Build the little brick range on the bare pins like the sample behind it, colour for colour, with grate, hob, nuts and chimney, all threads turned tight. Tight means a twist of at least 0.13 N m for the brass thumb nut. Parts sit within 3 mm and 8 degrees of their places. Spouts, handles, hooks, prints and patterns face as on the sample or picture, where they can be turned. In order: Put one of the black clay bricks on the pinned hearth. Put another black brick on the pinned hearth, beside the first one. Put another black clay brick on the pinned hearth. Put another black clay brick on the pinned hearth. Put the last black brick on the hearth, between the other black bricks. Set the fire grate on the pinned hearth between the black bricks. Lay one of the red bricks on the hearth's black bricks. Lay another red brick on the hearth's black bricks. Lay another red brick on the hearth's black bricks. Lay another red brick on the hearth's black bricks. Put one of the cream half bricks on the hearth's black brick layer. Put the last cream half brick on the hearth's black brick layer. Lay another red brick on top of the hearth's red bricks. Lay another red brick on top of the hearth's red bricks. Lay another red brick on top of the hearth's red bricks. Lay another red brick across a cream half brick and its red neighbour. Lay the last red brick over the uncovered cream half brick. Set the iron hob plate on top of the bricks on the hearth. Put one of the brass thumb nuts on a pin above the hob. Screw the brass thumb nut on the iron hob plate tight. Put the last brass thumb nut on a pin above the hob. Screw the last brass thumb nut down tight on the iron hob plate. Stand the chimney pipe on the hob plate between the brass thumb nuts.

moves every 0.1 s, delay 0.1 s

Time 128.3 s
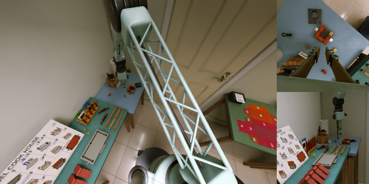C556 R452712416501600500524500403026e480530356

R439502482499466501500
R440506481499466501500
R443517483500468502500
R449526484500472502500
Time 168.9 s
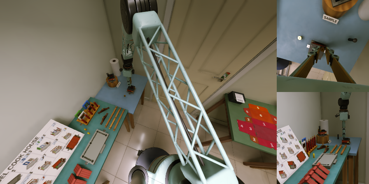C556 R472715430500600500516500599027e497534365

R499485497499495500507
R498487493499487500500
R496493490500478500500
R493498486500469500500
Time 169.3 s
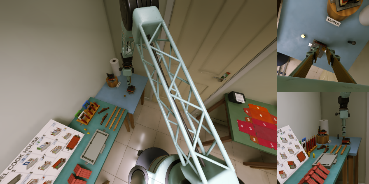C556 R471710428500600500498500600034e497530363

R492499482500463499500
R491500481500461499500
R491500480499460500500
R492500481499460500500
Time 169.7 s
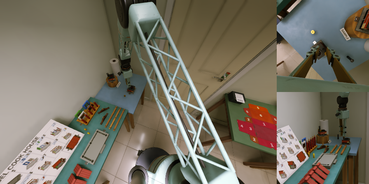C555 R467710420500600501446500584034e493526360

R492500481499460500500
R491500481499460500500
R492500480499460500500
R492500481499459500500
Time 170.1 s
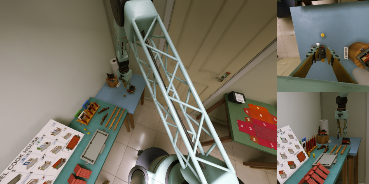C556 R464710412500600500409500541034e490524357

R492500480499459500500
R491502481499460500500
R491506481499461500500
R492515482500462500500
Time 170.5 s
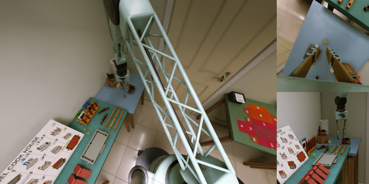C555 R460711404500600500401500484034e486522354

R494524483500466500500
R495526487499474500500
R496519493499484500500
R498510497500493500500
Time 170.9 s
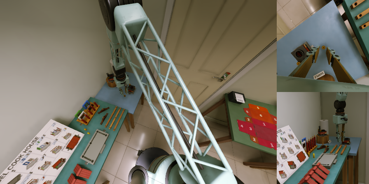C556 R458720399501600500415500447034e481528355

R500505499500498500500
R500502500
hold
R500500500
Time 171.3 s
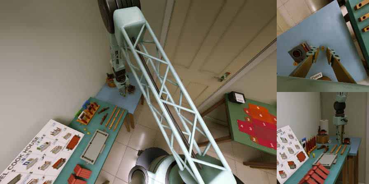C556 R458721398501600500416500446034e481529355

hold
R500500500
R500504500
R500509500
R500513500
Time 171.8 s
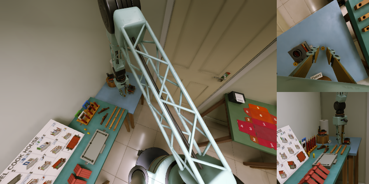C555 R458722398501600500416500446034e481531356

R500514500
R500511500
R500507500500500501478
R500502500
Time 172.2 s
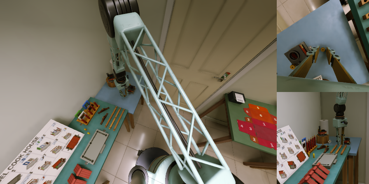C556 R458727398501600499416500446034e480534358

hold
hold
hold
R500500500500500500491
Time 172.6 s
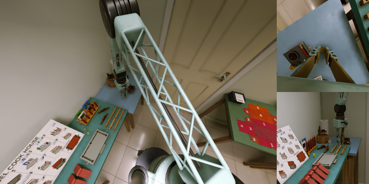C556 R458727398500600500416500446019e480534358

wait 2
R500499500500499500500
R501491502500497500500
R502480505500494500500
R506466511500485500500
R509459518500476499500
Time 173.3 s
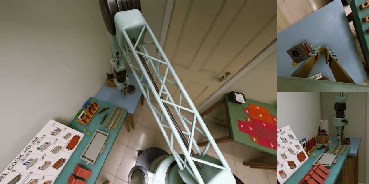C555 R459720401500600500422500437019e483528356

R512465524499468499500
R513479528499463499500
R513494528500462500500
R512499526500464500500
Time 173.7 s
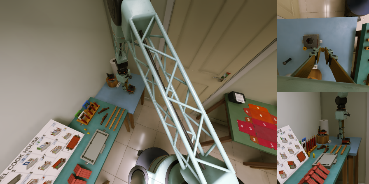C556 R464710411500600499463499407019e490524357

R510502520501473500500
R507504513501482500500
R503504506502491500500
R501503502
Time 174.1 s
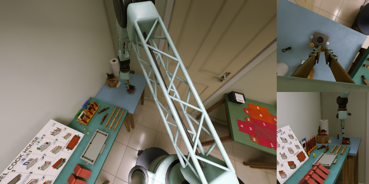C555 R467711417500600499491499400019e493527360

hold
hold
R500500500
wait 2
R500502500
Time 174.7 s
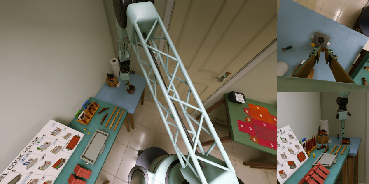C556 R467711417500600500491500400019e492527360

R500503499
R499506499
R499507500
hold
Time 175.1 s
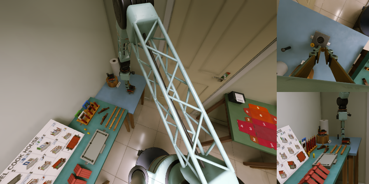C555 R467713417500600500491500400019e492528360

R500502500
hold
hold
R500501500
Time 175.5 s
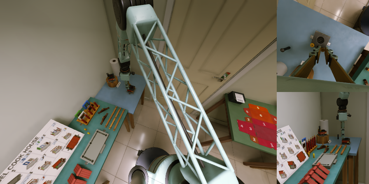C556 R467714417500600500491500400019e492529360

R500502500
R500503500
R500502500500501500500
R500502500500505500500
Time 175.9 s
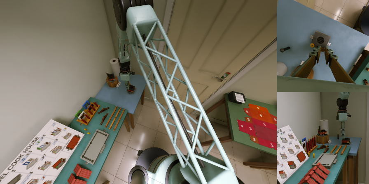C555 R467714417500600500491500400019e492529361

R500502500500511500500
R500502500500521500500
R500502500500529500500
R500502500500535500500
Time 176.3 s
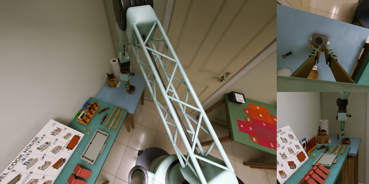C556 R467714417500600500464500407019e492529361

R500502500500538500500
R500502500500539500500
R500502500500539500500
R500502500500539500500
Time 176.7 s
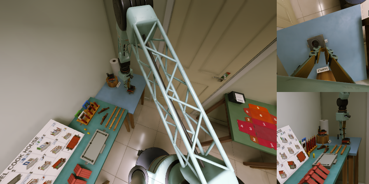C555 R467714417500600500421500439019e492529361

R500502500500538500500
R500502500500537500500
R500502500500534500500
R500502500500526500500
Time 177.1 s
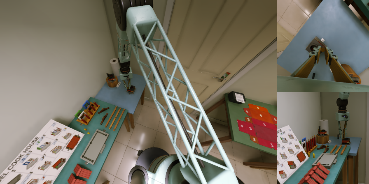C555 R467714417500600500401500486019e492529361

R500502500500517500500
R500502500500509500500
hold
hold
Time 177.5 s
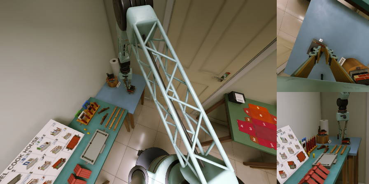C555 R467714417500600500400500502019e492529361

hold
R500502500500500500510
R500502500500500500506
hold
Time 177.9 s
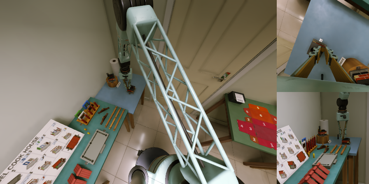C556 R467715417500600500400500503026e492529361

hold
R499500501
R497500503
R496500500
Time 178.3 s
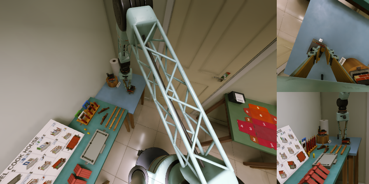C556 R467715418500600500400500503025e491530361

R497499493
R499500488
R502500487
R504500492
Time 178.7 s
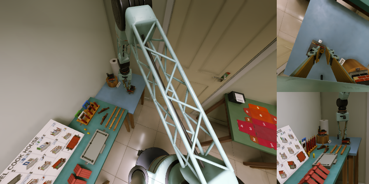C556 R466715414500600500400500503025e491528360

R506500501
R506500510
R503501516
R500500518
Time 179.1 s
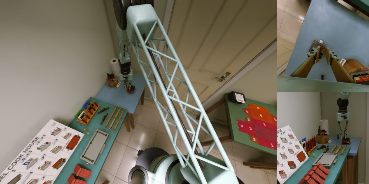C555 R468715417500600500400500502026e492529361

R499500516
R496500508
R494500498
R494501489
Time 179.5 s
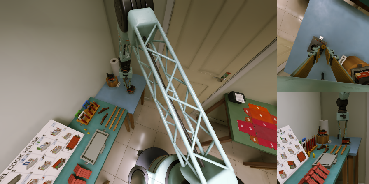C556 R467715420500600499400500502025e492531362

R497500483
R499500482
R502500485
R505500492
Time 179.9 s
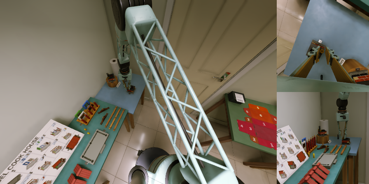C555 R466715414500600500400500503025e490528360

R506500501
R505500510
R503500517
R501500519
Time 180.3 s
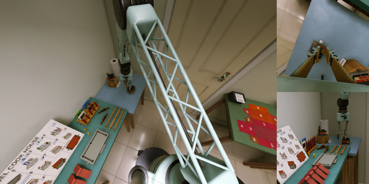C555 R468715417500600500400500502026e492529361

R498500516
R496500508
R494500499
R495500489
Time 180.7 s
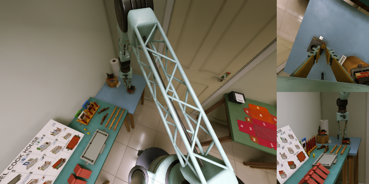C556 R466715420500600499400500502025e492531362

R497500483
R500500482
R502500485
R505500493
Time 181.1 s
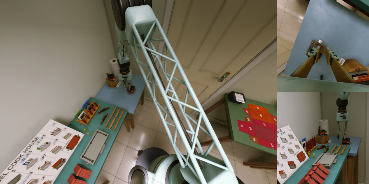C556 R466715414500600500400500503026e491528360

R506500502
R505500510
R503500516
R501500518
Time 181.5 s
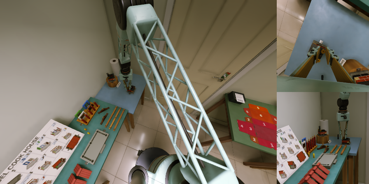C555 R468715417500600500400500502026e492529361

R498500516
R496500508
R494500499
R495500489
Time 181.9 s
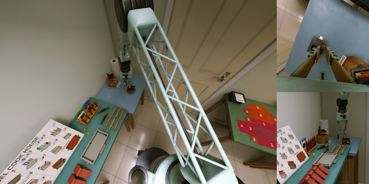C556 R467715420500600499400500502025e492531362

R497500483
R499500482
R502500485
R504500492
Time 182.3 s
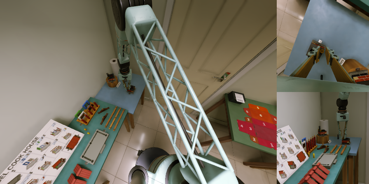C555 R466715414500600500400500502025e491528360

R506500502
R505500511
R503500517
R502500516
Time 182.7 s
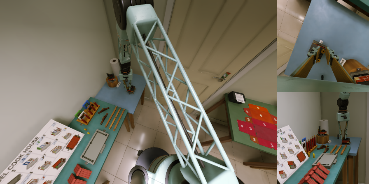C555 R468715417500600500400500502026e492529361

hold
R502500503
hold
hold
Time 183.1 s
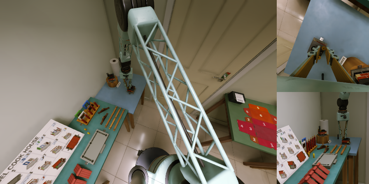C556 R468715419500600500400500503026e493530362

hold
hold
R499500503
R497500506
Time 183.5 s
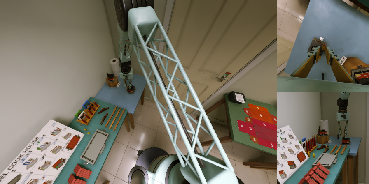C555 R468715420500600500400500503025e493531362

R495500502
R494500494
R495500486
R498500483
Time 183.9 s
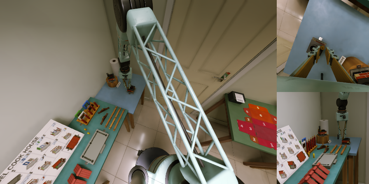C556 R466715418500600500400500503026e491530361

R501500483
R503499488
R505500496
R506500506
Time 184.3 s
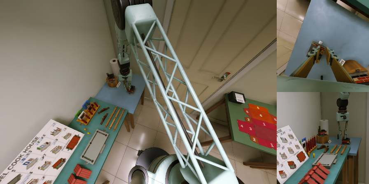C555 R467715414500600501400500502025e491528360

R505501514
R502501518
R499500517
R497500513
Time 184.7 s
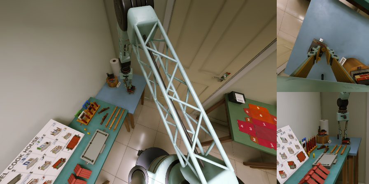C556 R468715419500600499400500502025e493531362

R495500503
R494500494
R496500486
R498500483
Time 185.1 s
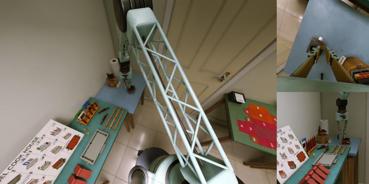C556 R466715418500600500400500503026e491530361

R500500487
R503499495
R503500503
R502500507
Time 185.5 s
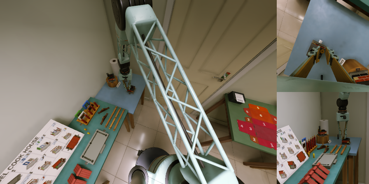C555 R467715416500600500400500503025e491529360

R501500506
hold
hold
R500500500500500500485
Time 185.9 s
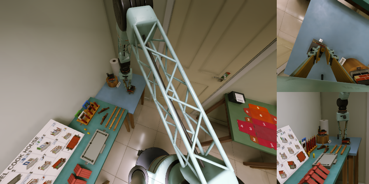C555 R467715417500600500400500503026e492530361

hold
hold
hold
hold
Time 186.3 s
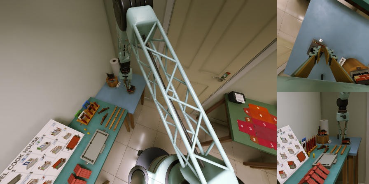C556 R467715417500600500400500502019e492530361

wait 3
R500500500500504500500
R500500500500510500500
R500500501500520500500
R500500501500528500500
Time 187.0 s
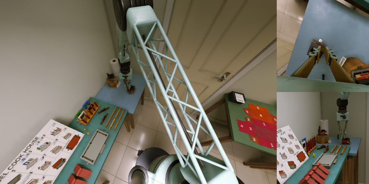C556 R467715417500600500401500512019e492530361

R500500500500534500500
R500500500501536500500
R500500500500536500500
R500500500500536500500
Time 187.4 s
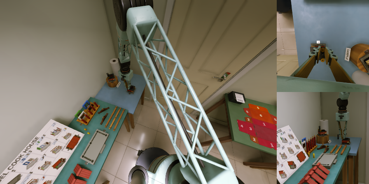C556 R467715417500600500418500557019e491529361

R501500500500537500500
R501500500500537500500
R501500500500536500500
R501500500500536500500
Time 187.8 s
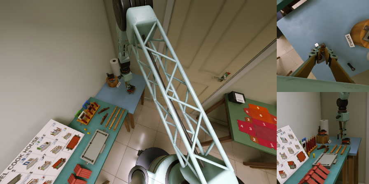C555 R467715417500600500458500591019e492530361

R501500500500537499500
R501500500500536499500
R501500500500535500500
R501500500500532500500
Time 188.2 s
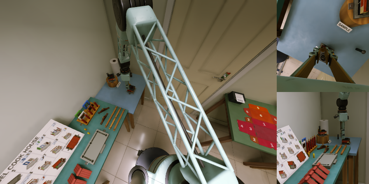C556 R467715417500600500509500600019e492530361

R501500500500524500500
R501500499500515500500
R501500499500508500500
hold
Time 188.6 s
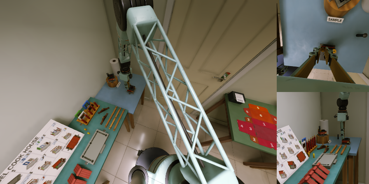C556 R467715417499600500540500592019e492529361

hold
R501500499500503500500
R501500499500508500500
R501500499500517499500
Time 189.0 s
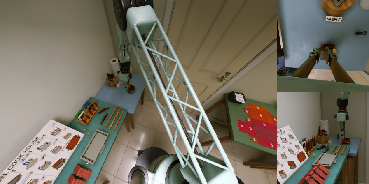C556 R467715417499600500544500590019e492529361

R501500499500524499500
R501500499499527500500
R501500499499526500500
R500500499500521500500
